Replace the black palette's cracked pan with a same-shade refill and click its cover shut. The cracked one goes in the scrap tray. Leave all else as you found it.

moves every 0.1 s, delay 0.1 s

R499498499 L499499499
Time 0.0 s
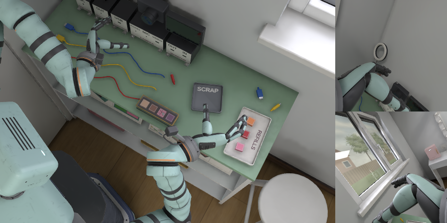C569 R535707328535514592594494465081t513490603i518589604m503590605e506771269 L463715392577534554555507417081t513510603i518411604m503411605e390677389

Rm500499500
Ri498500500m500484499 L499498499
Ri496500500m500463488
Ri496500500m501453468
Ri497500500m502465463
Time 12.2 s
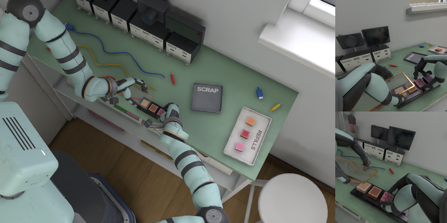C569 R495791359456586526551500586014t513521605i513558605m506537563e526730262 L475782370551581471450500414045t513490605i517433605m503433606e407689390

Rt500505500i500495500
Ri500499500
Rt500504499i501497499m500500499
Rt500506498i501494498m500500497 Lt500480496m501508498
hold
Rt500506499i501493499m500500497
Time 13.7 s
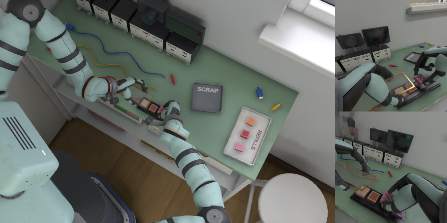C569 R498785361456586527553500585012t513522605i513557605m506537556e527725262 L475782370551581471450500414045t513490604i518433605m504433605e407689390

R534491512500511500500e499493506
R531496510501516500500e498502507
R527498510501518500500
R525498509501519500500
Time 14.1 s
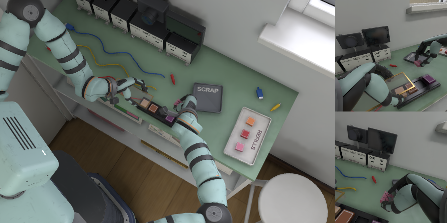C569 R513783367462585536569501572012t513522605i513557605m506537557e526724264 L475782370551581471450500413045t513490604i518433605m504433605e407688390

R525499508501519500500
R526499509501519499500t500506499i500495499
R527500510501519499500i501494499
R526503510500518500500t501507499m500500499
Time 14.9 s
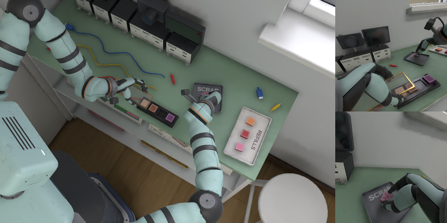C569 R535790376479585549592500540012t513523605i513557605m506537556e522732273 L475782370551581471450500413045t513490604i518433605m504433605e407689390

R503509500t500502500i500498500
Rt500499500i500501500
Rt500499500i500501500
Rt500498500i500502500
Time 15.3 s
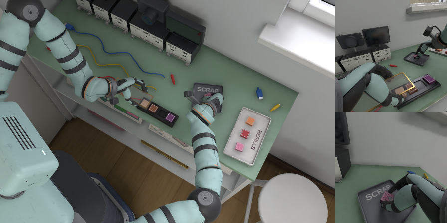C569 R536792376479585549592500539014t513521605i513559606m506537556e522734273 L475782370551581471450500413045t513490604i518433605m504433605e407689390

R499499500t500497500i500502500
Rt500493500i500505500m500500501
Ri500504500m500500504
Rt500496500m500500505
Rm500500504
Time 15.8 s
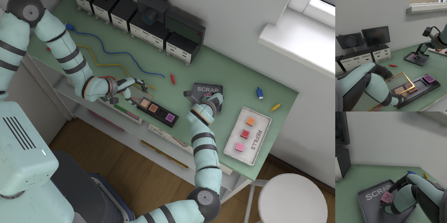C569 R536793376479585549592500539022t513515605i513563606m506536558e522734274 L475782370551581471450500414045t513490604i518433605m504433605e407689390

Rm500500503
hold
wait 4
R500498498
hold
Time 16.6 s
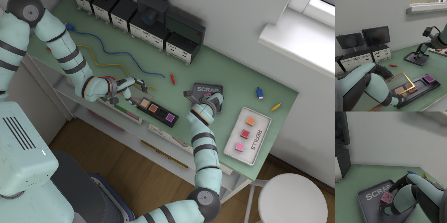C569 R536793376479585549592500539023t513515605i513564606m506536562e522734273 L475782370551581471450500414045t513490604i518433605m504433605e407689390

R499498499
hold
hold
R499485499500501500500
R500474496500502500500
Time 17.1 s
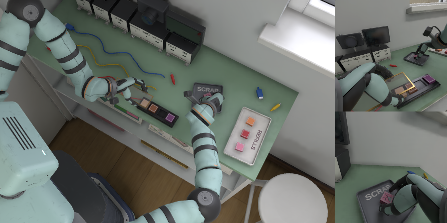C569 R536790376480585549592500539023t513515605i513564606m506536562e522732273 L475782370551581471450500414045t513490604i518433605m504433605e407689390

R504476486500507500500
R509483475500513500500
R512491469500516500500e507493483
R513496468500518500500 Lt502480497
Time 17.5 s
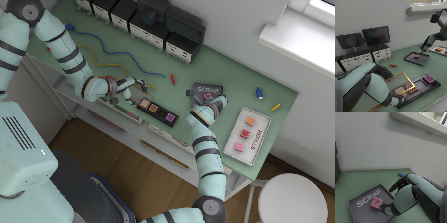C569 R540783367488584552597500523023t513515605i513564606m506536562e526728266 L475782370551581471450500414045t513490604i518433605m504433605e407689390

R513497468500518500500
R513497467500518500500
R513498467500518500500
R513498467500519500500e502497488
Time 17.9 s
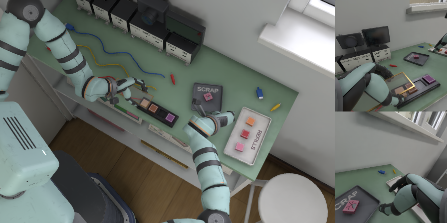C569 R547782353503584554600500495023t513515605i513564606m506536562e528727258 L475782370551581471450500414045t514490604i518433605m504433605e407689390

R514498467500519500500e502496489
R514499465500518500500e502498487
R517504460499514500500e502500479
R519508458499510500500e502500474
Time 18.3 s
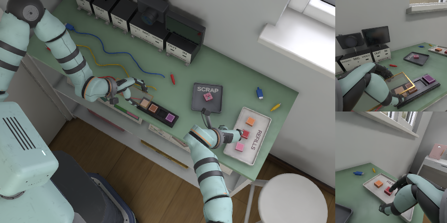C569 R555783337516584552596500471023t513515605i513564606m506536562e529726250 L475782370551581471450500414045t514490604i518433605m504433605e407689390

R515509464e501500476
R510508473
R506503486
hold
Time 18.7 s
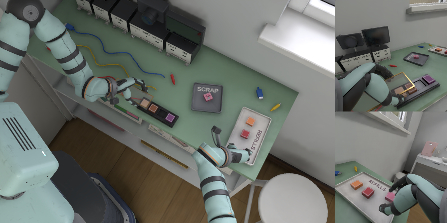C569 R560786325518584551594500467023t513515605i513564606m506536562e529725241 L475782370551581471450500414045t514490604i518433605m504433605e407689390

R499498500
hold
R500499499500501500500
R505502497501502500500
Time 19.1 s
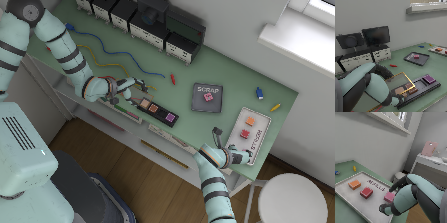C569 R561787325519584551594500466023t513515605i513564606m506536562e529725241 L475782370551581471450500414045t514490604i518433605m504433605e407689390

R510506496501503500500
R512508496500503500500
R509509496500502500500
R504508497
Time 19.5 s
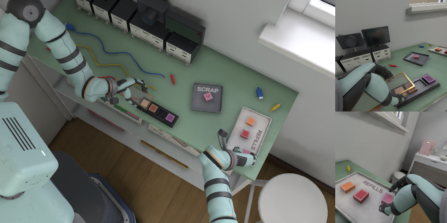C569 R565790324520584551593500463023t513515605i513564606m506536562e529727241 L475782370551581471450500414045t514490604i518433605m504433605e407689390

R501507498 Lt500480497
hold
R499500500
hold
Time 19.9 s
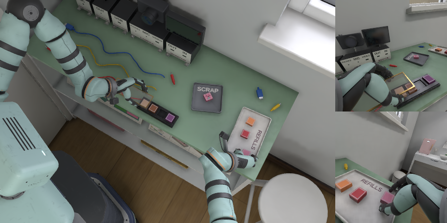C569 R566793323520584551593500462023t513515605i513564606m506536562e529729241 L475782370551581471450500414045t513490604i518433605m504433605e407689390

Rt500507500i500493500
Rt500512500i500488500
Rt500506499i500495499
Ri500497499
Rt500504499i501494499
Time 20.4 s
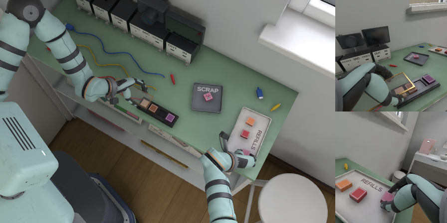C569 R566793323520584551593500462013t513521605i513557606m506536562e529729241 L475782370551581471450500414045t513490604i518433605m504433605e407689390

Rt500509498i501490498m500500498
Rt501513497i502487497m500500497
hold
Rm500500497
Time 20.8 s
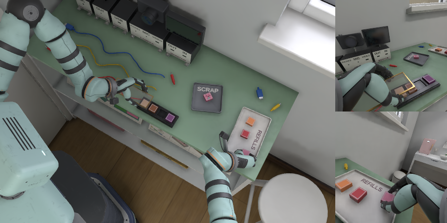C569 R566793323520584551593500462012t513522605i513556605m506537560e529729241 L475782370551581471450500414045t513490604i518433605m504433605e407689390

hold
Rm500500497
hold
hold
R498488500m500500498
